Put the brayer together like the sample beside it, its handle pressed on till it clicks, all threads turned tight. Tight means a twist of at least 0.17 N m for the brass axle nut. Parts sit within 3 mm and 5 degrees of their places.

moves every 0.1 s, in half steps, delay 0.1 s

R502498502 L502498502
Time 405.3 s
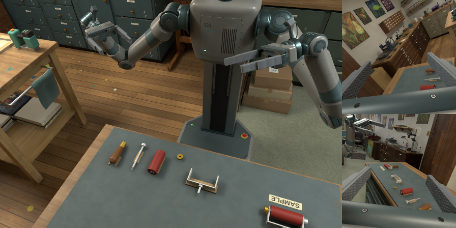C546 R431645494560507420420497440128e418715575 L539623418403507477482543589128e648690424

B504501495
B513504486
B521506477
B519505479
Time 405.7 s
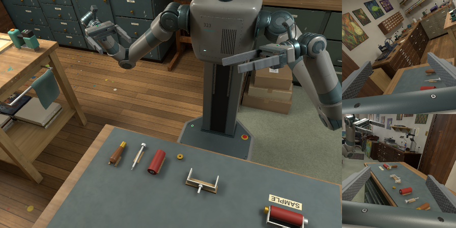C546 R429645494557507418418497443128e419715576 L534622415402507480485543589128e643690416

hold
hold
hold
hold
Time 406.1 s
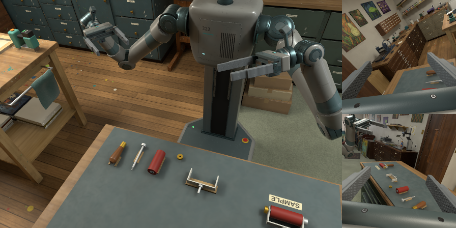C546 R428645493556507417417497444128e419715575 L532623411402507482487543590128e640690412

hold
hold
hold
L504498504
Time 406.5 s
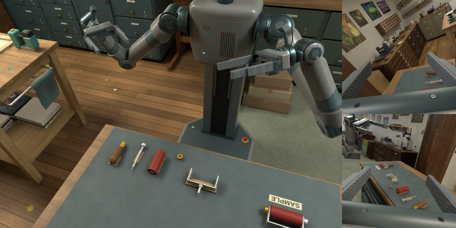C546 R427645493556507417417498444128e420715576 L531623412402507482487542590128e640690412

hold
hold
hold
hold
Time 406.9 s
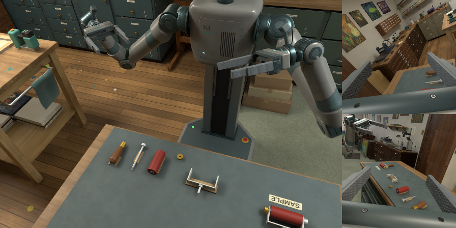C546 R428645494556507417417497444128e419715576 L532623412402507482487543589128e640690412

R502500484500500500460 L488508494504496496460
R503502464500500500460 L472520485510490492460
R504508430502500500460 L443538468520482485460
R503512400502502502462 L419556457531472477460
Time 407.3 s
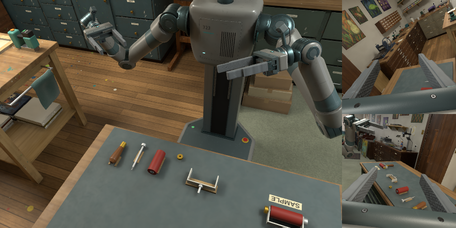C546 R428645490556507417417498444088e419715575 L529625411403510480485540590079e639689411

R502520368504504502500 L399582461541464469460
R499526348506506502500 L387602474547458463500
R493534336508510504500 L386622502551454460500
R489542332512512504500 L391632529553452458500e323452462
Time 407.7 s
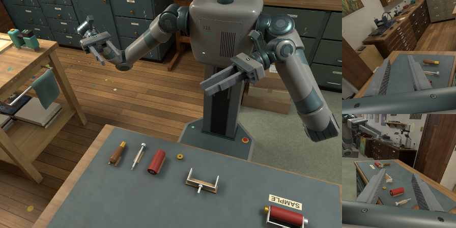C546 R427648470555510417417498445060e415712569 L513638405411531467474524594040e622684404

R483550331516516506500 L403638545553452458500e347428469
R477558333520518507500 L412638549553450458500e375402470
R469568339524522511500e460458423 L417638545553450458500e391384475
R459580345528526513500e465458419 L417636539553450458500e394380483
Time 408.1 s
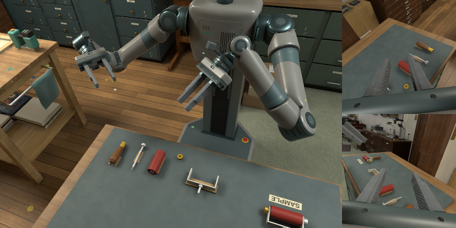C546 R424657443549518415413501451060e408707558 L497659411431560460453505588040e597674399

R444594356534530515500e467458419 L409634531555452458500e390380495
R430604372540536515500e470456423 L405630525555452458500e384390506
R423604404544538515500e474458435 L399626523555452458500e371428524
R420598435542538515500 L399622523555452458500e361450538
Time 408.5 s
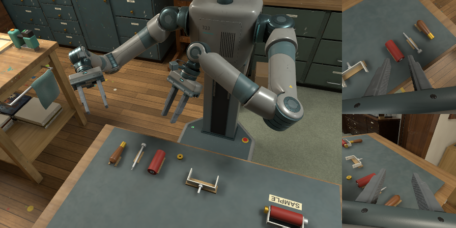C546 R414674419531540414406502467060e401699544 L480683416462587468429495570040e575653398

R433578466536532515500 L397618525555452460500e356486552
R446560484528524513500 L399612525555454462500
R468534495518516509500 L405602525551456466500
L415592525545462469500
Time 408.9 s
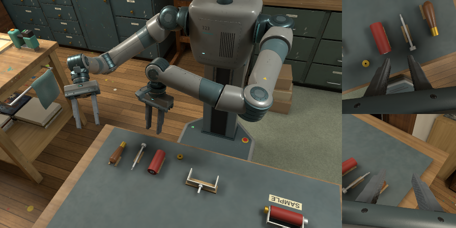C546 R405684415517555418402500480060e399695540 L466700419487598486414496551040e558650404

L431572522535470477500
L449552518526478485500
L470530513516486493500
hold
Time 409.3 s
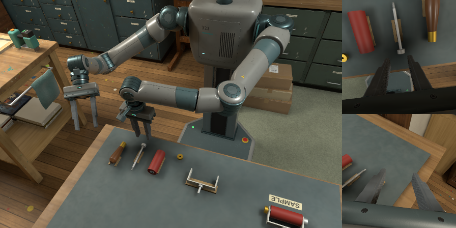C546 R403686414514557419401500483060e399694539 L455711422502600504406500535040e540655415

hold
hold
hold
hold
hold
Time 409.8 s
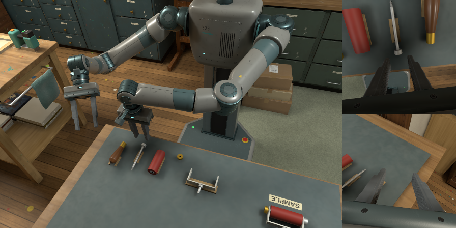C546 R403686414514557419401500483060e399694539 L453712422502600506406500533040e537655417

hold
R504496502 L504496502
R506496502
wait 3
L504516500500502500500
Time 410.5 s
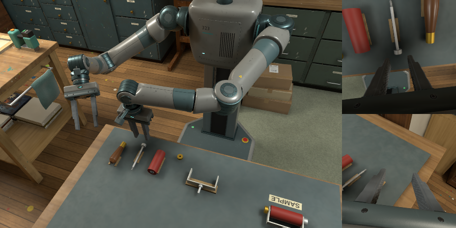C546 R404685414514557419401500483060e399694539 L454712422502600506406500533040e537655417

L506536500
L506556500
L506562500
L504558498
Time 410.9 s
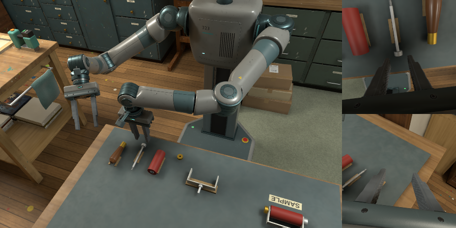C546 R404685414514557419401500483060e399694539 L454717422502600506406500534040e537658417

L504550500
L504534500
hold
hold
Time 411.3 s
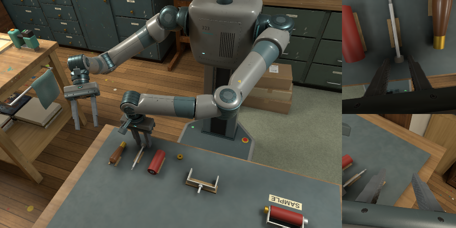C546 R404685414514557419401500483060e399694539 L454725422502600506406500534040e538662418

hold
hold
L502498502500500500460
hold
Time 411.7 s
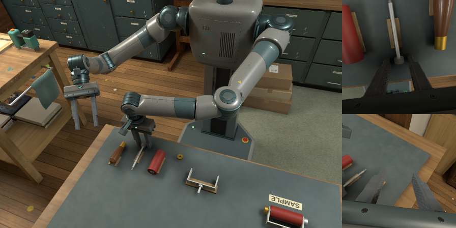C546 R404685414514557419401500483060e399694539 L454726422502600506406500534040e538663418

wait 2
L502494502
L502480502
L504460500
L506428498
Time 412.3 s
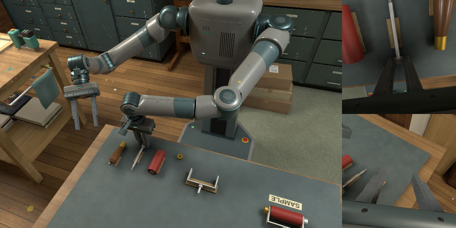C546 R404685414514557419401500483060e399694539 L454726422503600506406500534021e538663418

L514404494500504500500
L535394481500518500500e523428473
L559404466500534502500e545430457
L586430449500554502500
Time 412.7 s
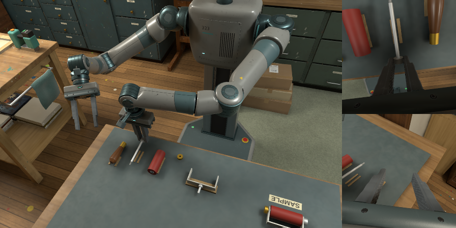C546 R404685414514557419401500483060e399694539 L455714421502600506407500536021e539656416

R506498500 L606458435500568502500
R516502496500502500500 L618482428500576502500
R532506493502506500500 L624492424498578502500
R556516488504512500500 L628496422498580504500
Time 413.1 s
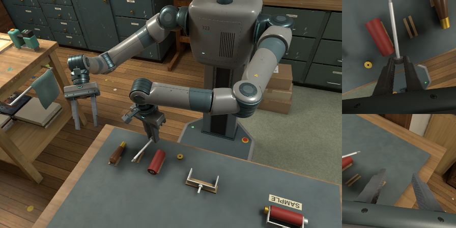C546 R404685414514557419401500483060e399694539 L469705412503600505423499564021e552649406

R581524482504518500500 L628498422498580504500
R607534477506524500500 L631498420500580504500
R625540474508528498500 L628498422500580502500
R637542470508532498500 L628498422498580502500
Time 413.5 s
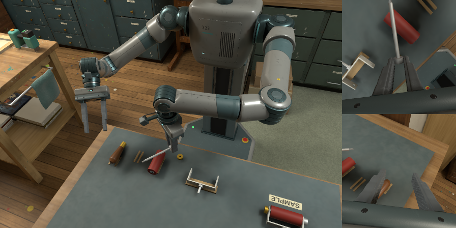C546 R414689412507559420400500491060e402698535 L489705399502600503458498591021e572649398

R641544468508534498500 L626498422498580502500
R645544468508534500500 L622498424498578502500
R645544468508532500500 L616498430498572502500
R645542470508532500500e590532373 L600498441498562502500
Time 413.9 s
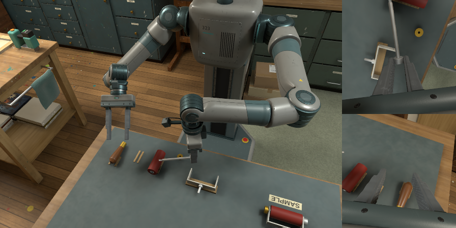C546 R438698406492563423401501511060e416710513 L511705385501600501505499600021e596648394

R641542472508532498500e572502378 L580498452500550502500
R629538476508530498500e552478388 L555498468500536502500
R611534479506526498500e539466401 L533498481500522502500
R585528485504518500500e532468421 L516498493
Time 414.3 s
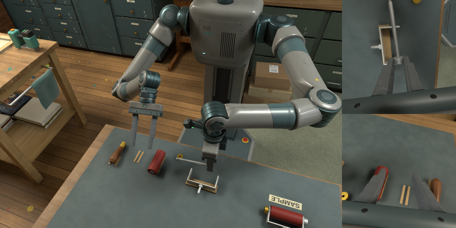C546 R458704401481566428403501526060e424711499 L522705378500600501529499596021e605648393

R560520490504514500500e520472443
R534512495e511480464
L502496502
hold
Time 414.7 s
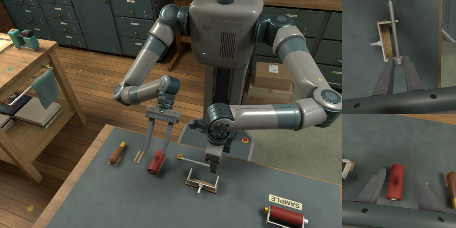C546 R469708399474568431406500535060e428706488 L524705376500600500534500594021e607648393

R502498502
hold
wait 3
L498498502
hold
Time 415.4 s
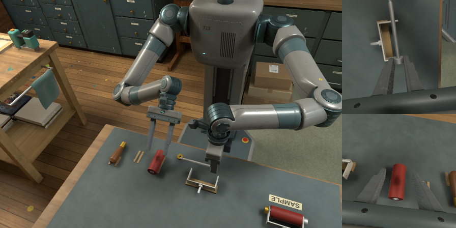C546 R470708399474568432407500535060e428705487 L524705376500600500534500594021e607648394

R500498502
hold
hold
R496516496e490496508 L514500498
R494534490e480490511 L532504491
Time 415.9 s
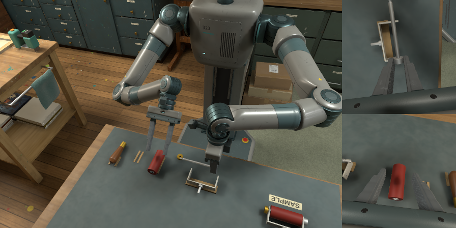C546 R470708399474568432406500535060e428705487 L524705376500600500534500594021e607648393

R492552486e470482515 L563512478500502500500
R494560486e466476515 L591520467
R496560488e466474511 L623528456
R496554494e470474509 L644532448
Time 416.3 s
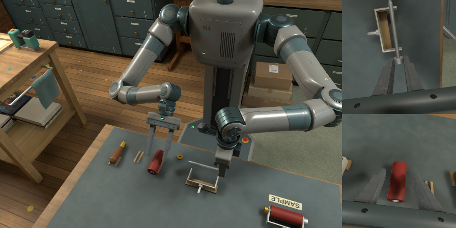C546 R468717396474568432407500536060e423702490 L536708371500600500535500594021e618650395

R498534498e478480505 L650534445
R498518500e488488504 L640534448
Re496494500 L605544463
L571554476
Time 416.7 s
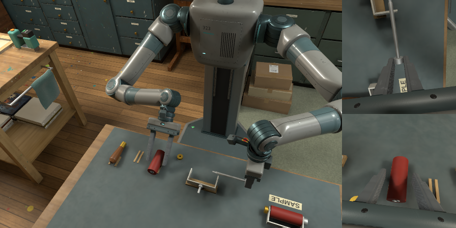C546 R468722395474568432407500536060e421700490 L556713364500600501535500594021e632651398

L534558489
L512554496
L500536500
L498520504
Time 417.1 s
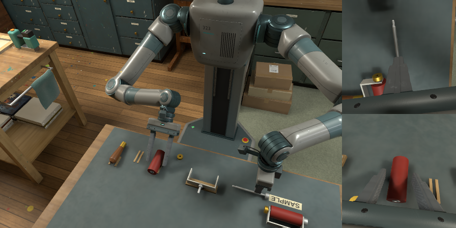C546 R468722395474568432407500535060e421700491 L562722361500600501535500594000e638655400

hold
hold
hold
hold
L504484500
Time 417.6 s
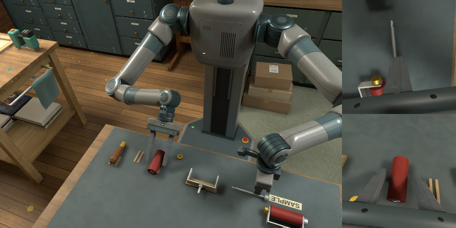C546 R468722395474568432406500535060e421700490 L562724361500600500535500594000e638657400

L510470496500500500530
L527460483498504496500
L543462473496508492500
L549472470494510490500
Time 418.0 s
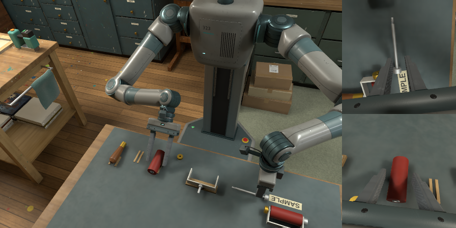C546 R468722395474568432406500535060e421700490 L564720360501600500535500594030e639655400

L545480473494510490500
L531488483
hold
hold
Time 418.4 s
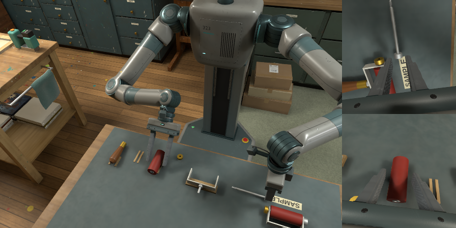C546 R468722395474568432406500535060e421700491 L571717355505600497540500592030e641652400

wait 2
L498510502
L498520502
L498534502
L500538500500502498500
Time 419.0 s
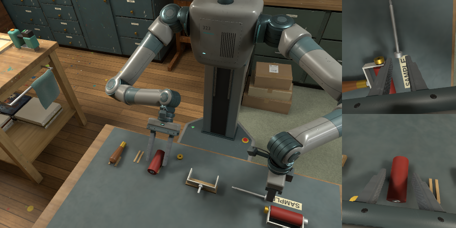C546 R468722395474568432406500535060e421700491 L571719355506600497540500592030e641653401

L500538500
L500532502
L500522502500500500500
hold
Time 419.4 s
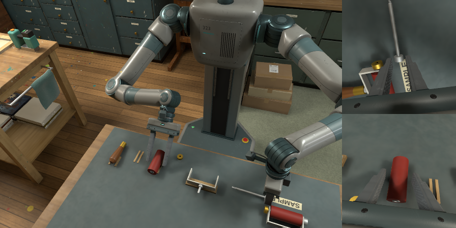C546 R468722395474568432406500535060e421700490 L571725355507600497541500591030e640655401

hold
hold
hold
L500498502500500500470
hold
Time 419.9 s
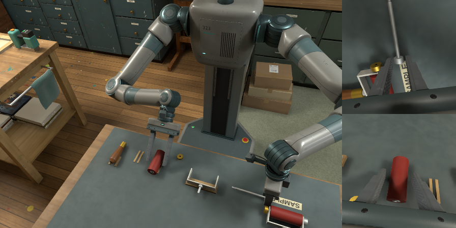C546 R468722395474568432406500535060e421700490 L571726355506600497541500591030e640656401

hold
hold
L498490504
L494478508
L482472515500496504500
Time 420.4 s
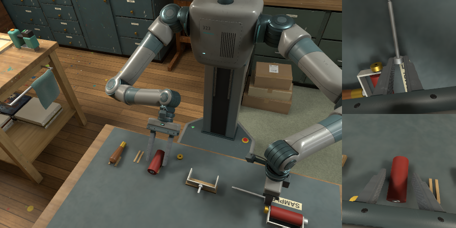C546 R468722395474568432406500535060e421700491 L571726355506600498541500591021e640656401

L465480527502494506500
L455492535504492510500
L451502534504492510500
L461504529504494508500
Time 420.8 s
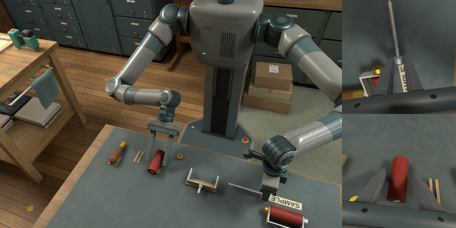C546 R468722395474568432406500535060e421700490 L567723358504600498539500592021e639656400

hold
hold
L496496506
hold
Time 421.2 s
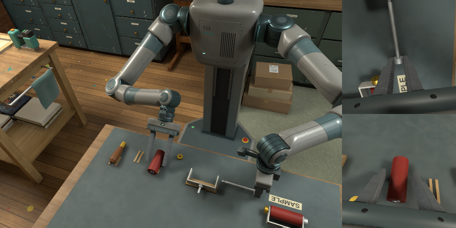C546 R468722395474568432406500535060e421700490 L562724361501600500536500593021e638657400

hold
hold
R500498502500500500460
R500498502500500500460
R500498502500500500460 L500498502
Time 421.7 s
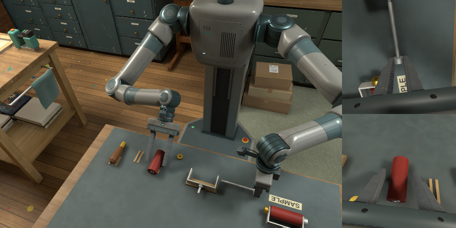C546 R468722395474568432406500535052e421700490 L562724361501600500536500593021e638657400

R500498502500500500490
R500496502500500500490
R500480502500500500490
R504462502500498500500e489468482
R514444498498492500500e479444473
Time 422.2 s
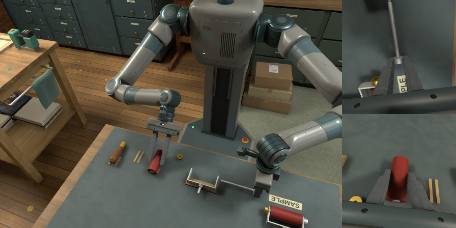C546 R468721395474569432407500536039e421699490 L562724361501600500536500593021e638657400

R528436497498480500500
R542444495500462500500
R552460496500442500500
R562474494500430500500
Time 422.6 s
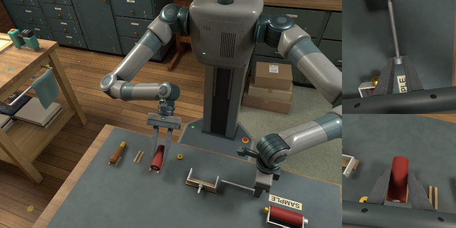C546 R473713394482568429403499524039e417691487 L562724361501600500536500593021e638657400

R570484496500422498500
R576490496500420498500e467476529
R578492496498420498500
R578494498498420498500
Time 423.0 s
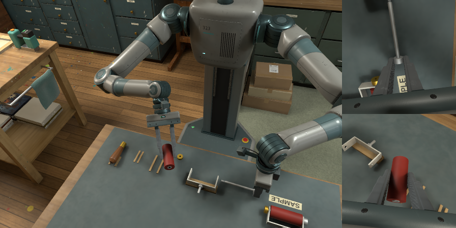C546 R483711393512569429401500483039e411686491 L562724361501600500536500593021e638657400

R576494498498420498500
R576494500498420498500
R578498500498420498500
R588504499498422500500
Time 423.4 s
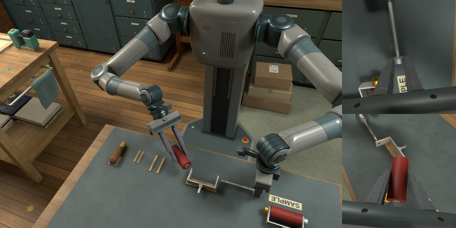C546 R495711392541569440418500443039e408681492 L562724361501600500536500593021e638657400

R600514495498422500500
R608522491498430500500
R606530491500438498500
R588526493498452498500
